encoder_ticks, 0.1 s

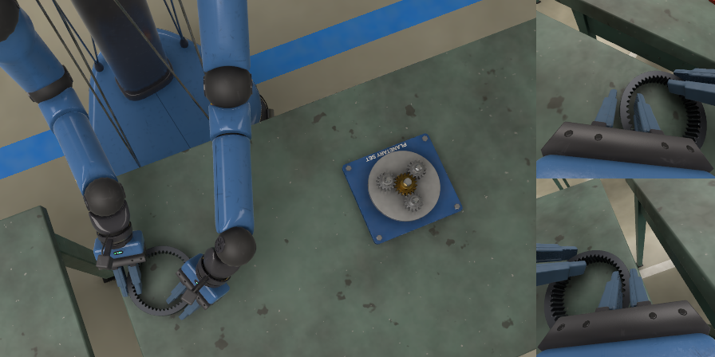R joints 2 -9 122 -16 -67 -161, 519 -286 25, 69 -28 -67, -37 -93 1, 17. L joints -29 38 57 37 -69 121, 605 -219 25, 10 -70 -70, -99 -14 -1, 32. Torso joints 588. Base. Camera 733 -98 1387, -19 13 -97, 53 85 1
2069,1942,3434,1866,1285,222,17,1719,2485,2695,2473,1267,3428,32,588,0,0,2048

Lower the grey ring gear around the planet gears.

2069,1942,3432,1867,1286,221,0,1719,2485,2693,2473,1267,3428,0,588,0,0,2048
